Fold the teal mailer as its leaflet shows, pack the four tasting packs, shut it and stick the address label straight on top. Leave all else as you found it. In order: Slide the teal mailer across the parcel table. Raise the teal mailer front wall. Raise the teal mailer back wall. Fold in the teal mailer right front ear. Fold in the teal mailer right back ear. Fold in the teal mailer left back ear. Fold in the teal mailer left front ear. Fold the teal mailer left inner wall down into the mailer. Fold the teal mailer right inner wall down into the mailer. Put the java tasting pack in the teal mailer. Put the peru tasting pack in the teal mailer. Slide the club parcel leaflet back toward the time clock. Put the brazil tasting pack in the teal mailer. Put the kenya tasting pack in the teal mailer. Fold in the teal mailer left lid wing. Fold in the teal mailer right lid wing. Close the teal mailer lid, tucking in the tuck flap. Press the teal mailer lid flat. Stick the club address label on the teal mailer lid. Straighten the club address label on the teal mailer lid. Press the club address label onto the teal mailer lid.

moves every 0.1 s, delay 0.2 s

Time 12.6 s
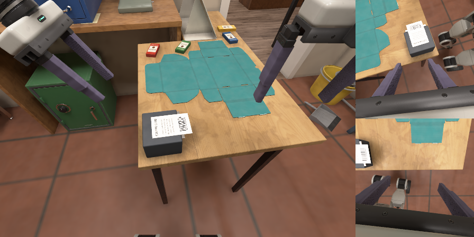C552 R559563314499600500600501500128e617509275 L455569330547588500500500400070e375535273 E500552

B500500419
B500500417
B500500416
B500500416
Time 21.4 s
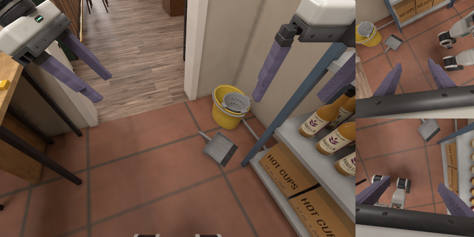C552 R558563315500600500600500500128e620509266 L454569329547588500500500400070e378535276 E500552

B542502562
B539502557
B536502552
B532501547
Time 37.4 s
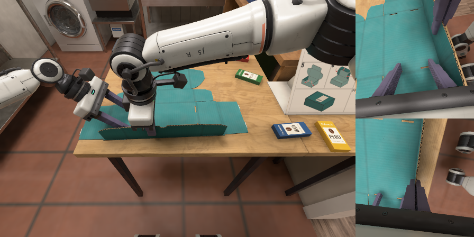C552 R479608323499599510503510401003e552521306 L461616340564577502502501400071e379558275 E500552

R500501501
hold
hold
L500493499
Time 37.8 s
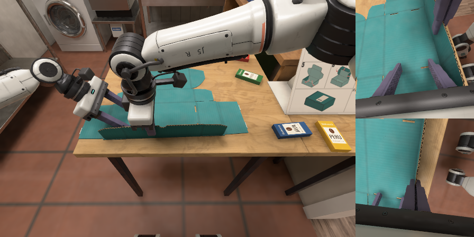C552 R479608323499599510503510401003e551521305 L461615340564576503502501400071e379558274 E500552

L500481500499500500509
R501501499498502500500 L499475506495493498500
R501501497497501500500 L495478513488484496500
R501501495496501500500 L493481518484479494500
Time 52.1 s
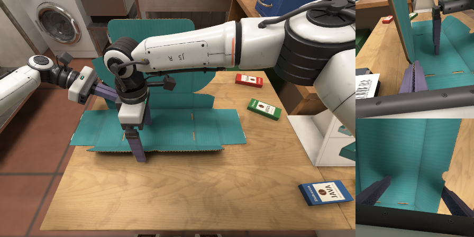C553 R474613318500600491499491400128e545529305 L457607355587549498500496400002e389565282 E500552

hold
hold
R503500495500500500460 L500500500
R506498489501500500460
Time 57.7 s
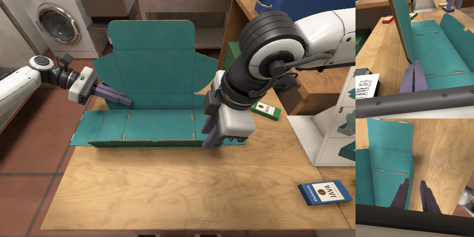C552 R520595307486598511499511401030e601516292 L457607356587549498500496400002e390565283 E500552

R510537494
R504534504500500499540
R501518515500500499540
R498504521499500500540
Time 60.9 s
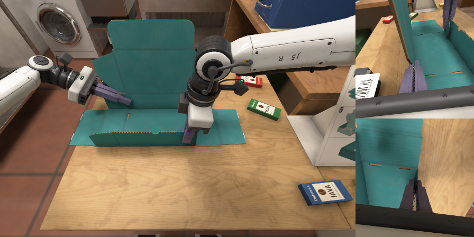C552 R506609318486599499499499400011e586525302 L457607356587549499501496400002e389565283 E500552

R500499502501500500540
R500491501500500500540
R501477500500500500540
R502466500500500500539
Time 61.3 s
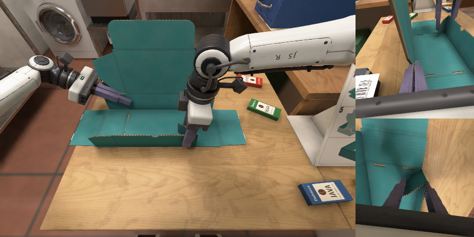C552 R506609320486599500499499400051e586525302 L457607356587549498500496400002e390565283 E500552

R503464500
R502473500e503484495
R501487500
R500497500500500500500
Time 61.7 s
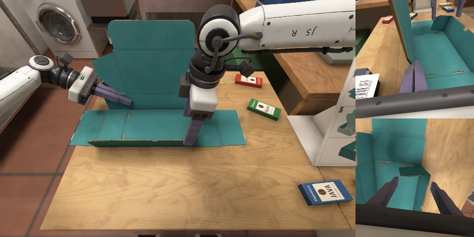C552 R506596320486599499499499400094e587519300 L457607356587549498500496400002e390565283 E500552

hold
hold
hold
hold
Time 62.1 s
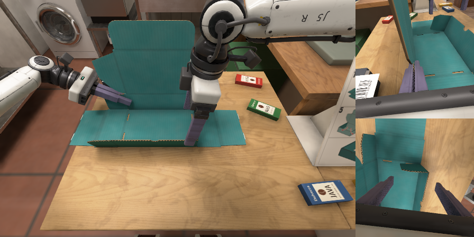C552 R506593320486599500499499400112e588517299 L457607356587549498500496400002e390565283 E500552

R519500507500500504460
R538499515500500507460
R546499518500500509460
R544499517500500509500
R543499517500500508460
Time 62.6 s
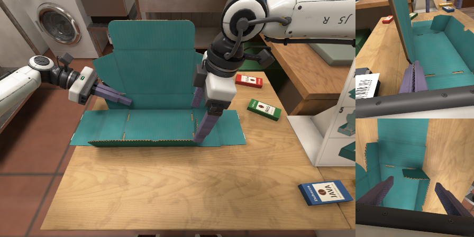C552 R515593323481598500499499400112e597520295 L457607356587549498500496400002e390565283 E500552

R541500520500500508460
R533505528499500507460
R523510537500500506460
R515513542500500505460e492509509
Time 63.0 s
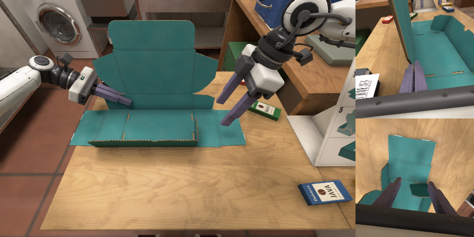C552 R534592331467595500499499400072e614527284 L457607356587549498500496400002e390565283 E500552

R510516543500500505460
R499520541501500503466
R487523537501501501500
R473522529
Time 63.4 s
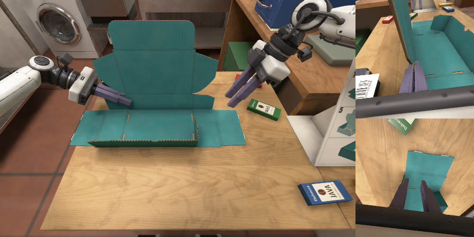C552 R542598348459591498500498400032e611532287 L457607356587549498500496400002e390565283 E500552

R466519519
R476511498506500499500
R491504479511500499500
R497499471514501498500
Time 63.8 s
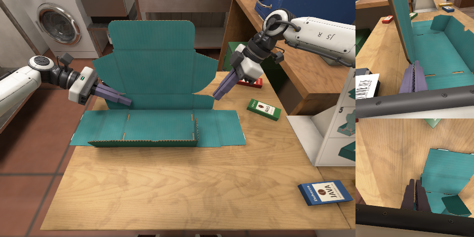C552 R532607361458591498499498400000e598538297 L457607356587549498500496400002e390565283 E500552

R493498471515501496500e524485481
R486497475515501493500
R481497478514502491500
R476497483513503490500
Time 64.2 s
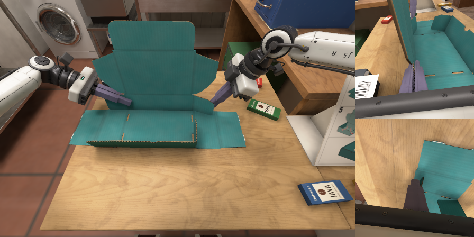C552 R528607351461591517499518402000e609533289 L457607355587549497499496400002e390565283 E500552

R473498489511504490500
R472498496510505489500
R471499501509505489500
R471501506508505489500
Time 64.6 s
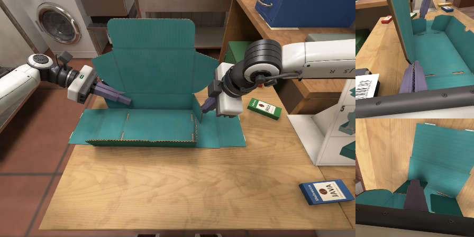C552 R519605343476590537499538407000e603526293 L457606355587549497499496400002e390564283 E500552

R473503512507506490500
R478503520505505493500
R484503524503502495500
R492501516502501498500
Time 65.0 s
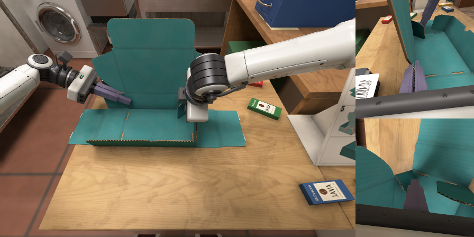C552 R507606346495587550499550413000e581523303 L457606356587549498500496400002e390564283 E500552

hold
hold
hold
hold
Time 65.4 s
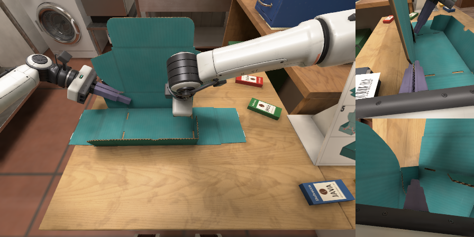C552 R502606352500585552499552415000e572524305 L457606356587549499501496400002e389564282 E500552

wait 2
R499499498499500500500
R495494487496500500500
R492488475492500500500
R493481473492500500500
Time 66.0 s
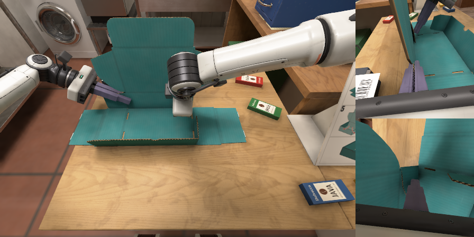C552 R502606352500585552499552415000e573524305 L457606356587549499501496400002e389564282 E500552

R496476479494500500500
R499472486
R502470492
R502480497499500500500
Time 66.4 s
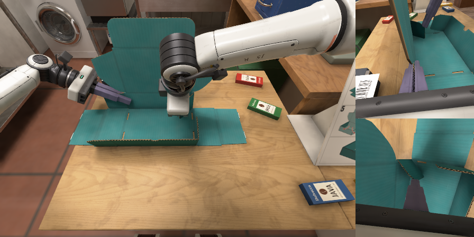C552 R499598342500590543499543410000e572520304 L457606356587549498500496400002e389565283 E500552

hold
R500500500
hold
hold
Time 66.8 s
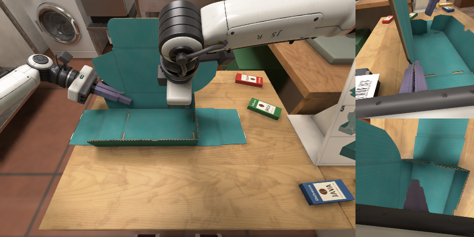C552 R500590340499591542499542409000e574515303 L457606356587549498500496400002e389564283 E500552

hold
R505500499498490493536
R510501497497481486500
R512500497497478484500
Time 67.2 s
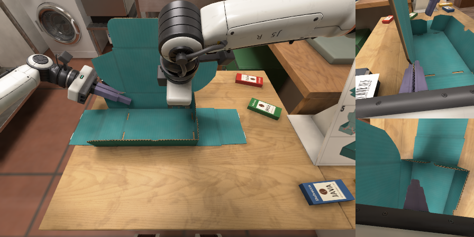C552 R500590339500591541501541409000e574515303 L457606356587549498500496400002e389564283 E500552

R512500497498478483500
R513501498499478483500
R512501498500478484500
R510502498503478484500
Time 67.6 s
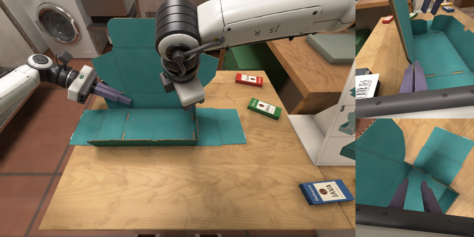C552 R505590338509591540541533415036e572513303 L457606356587549498500496400002e389565283 E500552

R508504498506478484500
R507505498507479485500
R507506499507479485500
R506506499508478486500
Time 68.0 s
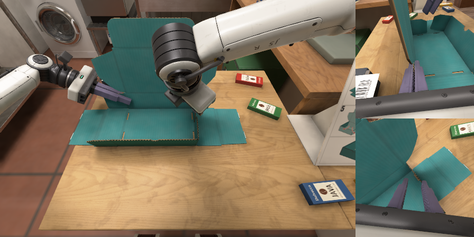C552 R510591337516585549573523436036e571511302 L457606356587549498500496400002e389564283 E500552

R504505498510478487500
R504505498512479488500
R504505499512479489500
R503505499512479490500e498495499
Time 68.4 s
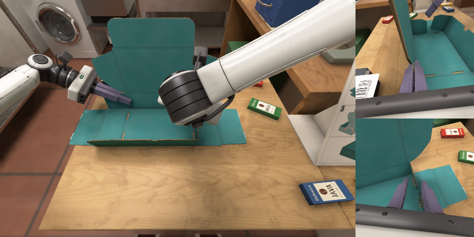C552 R512594337514574566594512467036e569508301 L457606356587549498500496400002e389565283 E500552

R502507498512480491497e495498500
R501517499508487495497
R501528500503496498497
R501533501500500500497
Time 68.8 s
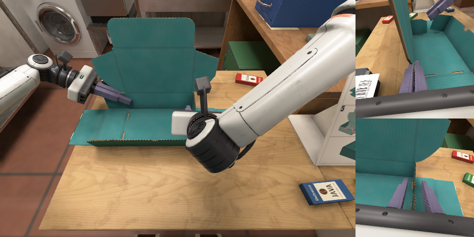C552 R513597336501559580600501498036e567507301 L457606356587549498500496400002e389564283 E500552

R500533501499500500493
R500524503
R500514504500500500494
R500506507 L500500500502500500500
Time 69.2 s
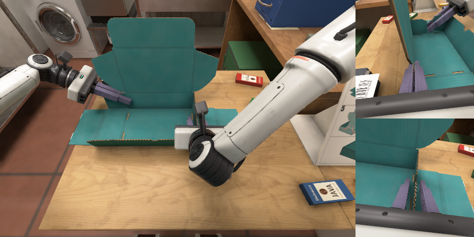C552 R513611337500559581600501500026e563517305 L457606356587549498500496400002e389564283 E500552

R500500509500500500494 L500500499504500500500
R500498510
R500498510
R500499509
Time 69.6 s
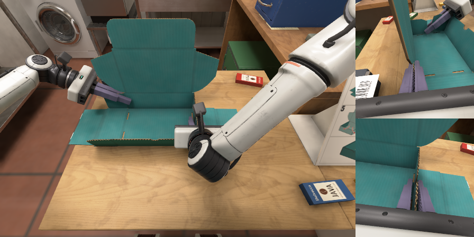C552 R513613340500559581600501500014e562520305 L457606355587549500501499400002e388565282 E500552

R500499507500501500486
hold
hold
hold
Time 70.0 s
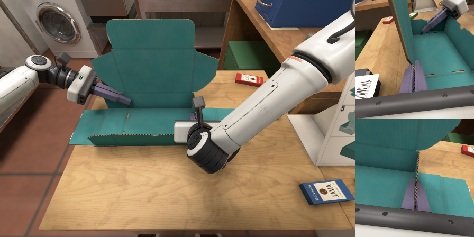C552 R513612343500559581600501500003e563519305 L457606356587549500501499400002e388565281 E500552

hold
hold
L500500499500500500524
hold
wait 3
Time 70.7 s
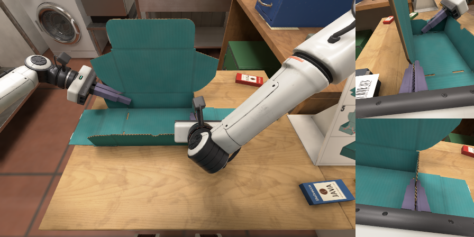C552 R513612343499559581600501500003e564519305 L457606355587549500501499400002e388565281 E500552

hold
R500500500 L492495500500500501500
L477486500501500503500
L465480499501500504500
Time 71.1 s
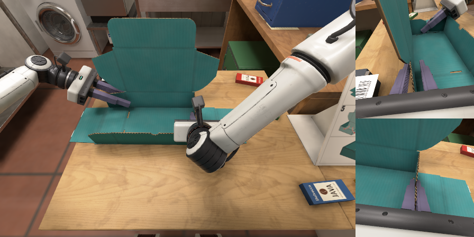C552 R513612343501559581600500499003e563519305 L457606355587549500501499400026e388565281 E500552

L463479499500500504500
L464479499500500504500
L465480499500501505500
L470487500500501508474e496482502
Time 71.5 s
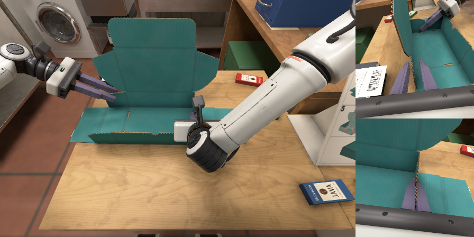C552 R513612343501559581600500499003e563519305 L444598355585553501501500400026e384560279 E500552

L479499503500500512500
L486508505500500516500
L490511507499500517500
L492513507499500518500
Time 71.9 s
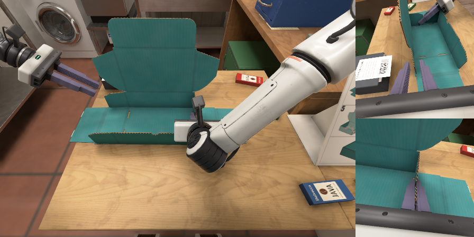C552 R513612343501559581600500499003e563519305 L431593355577563501501500400026e382553280 E500552

L494514505500500518500
L498513503501500518500
L504513503501500517500
L514514504500500513500
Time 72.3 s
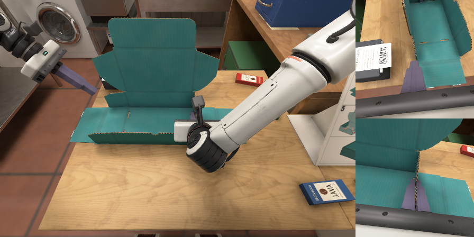C552 R513612343501559581600500499003e563519305 L428599358558582500501499400000e384549283 E500552

L526515508
L525512502502500501500e503501502
L512506485507500500500e480500481
L504500473512500501500e465502462
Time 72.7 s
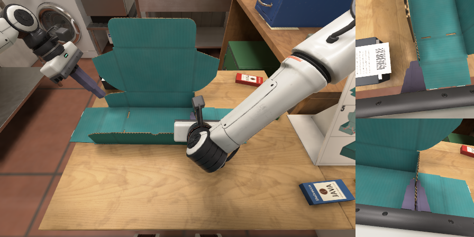C552 R513612343501559581600500499003e563519305 L434605360542591500501500400000e388548287 E500552

L504499470515499503500
L510498473515499506500
L516497477514499508500
L521497481513498509500
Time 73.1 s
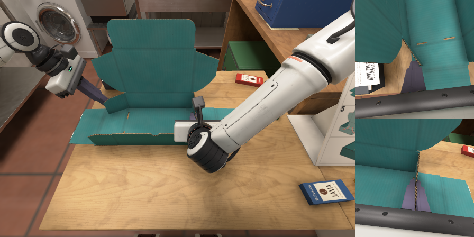C552 R513612343500559581600500500003e564519305 L438606351539591516501517401000e377549274 E500552

L525497485511497510500
L528497491510496511500
L529499498509496511500
L529500505508495510500
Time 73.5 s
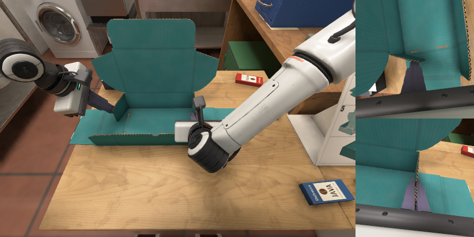C552 R513612343500559581600500500003e564519305 L446605343525590536501537407000e373548269 E500552

L528502510508494510500
L525502516506495509500
L519502523504496507500
L512502521503498504500
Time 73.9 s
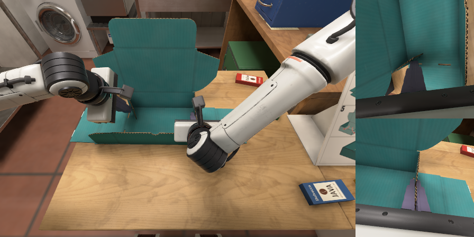C552 R514612343501559581600500499003e563519305 L459605344507587549501549413000e385551283 E500552

L505501510
hold
hold
hold
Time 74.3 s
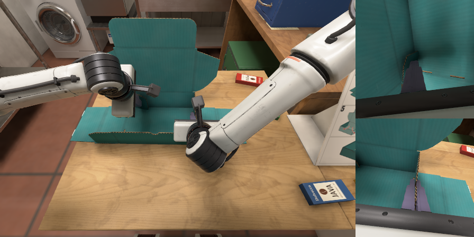C552 R514612343501559581600500498003e563519305 L465606352499585553500553415000e394552291 E500552

hold
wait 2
L502497493497500500500e501494502
L506491480493500500500
L509484473492500500500
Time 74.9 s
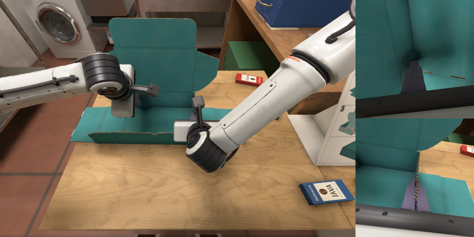C552 R513612343501559581600500499003e563519305 L465606352499585553500553415000e394552291 E500552

L507479475493500500500
L503473482495500500500
L500468489
L499474495
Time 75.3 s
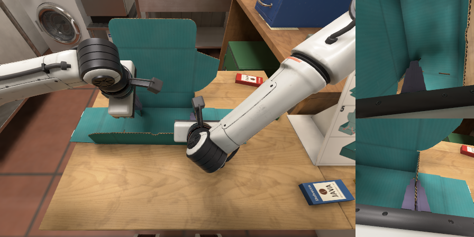C552 R513613343501559581600500499003e563519305 L467600342499590544501544410000e395548293 E500552

L499488498
hold
hold
hold
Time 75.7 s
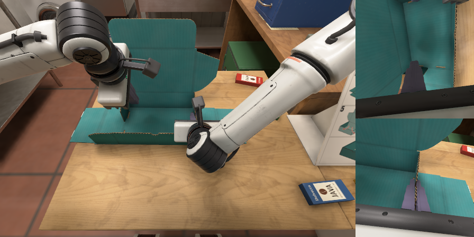C552 R513613343501559581600500499003e563519305 L467590339499591542501542409000e396543294 E500552

hold
L497500492492500500500
L494500484484500500500
L490500478484500500500
